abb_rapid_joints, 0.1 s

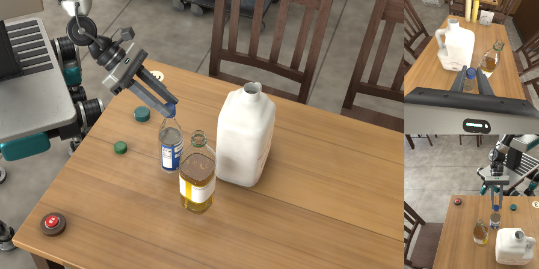R joints -54 50 -34 108 -45 -40 -131, 588 368 240, 54 57 -62, 73 -69 1, 31. Torso joints 276. Camera 1453 68 1205, -59 27 -76, 39 92 2
MoveAbsJ [-53.8,50.0,-34.1,108.1,-45.5,-40.4,-130.9], vmax, fine, tool0;
g_MoveTo 30.6;
Set_torso [276.0];

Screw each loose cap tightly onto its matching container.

MoveAbsJ [-61.4,50.4,-36.5,109.9,-30.1,-31.4,-130.7], vmax, fine, tool0;
g_MoveTo 0.0;
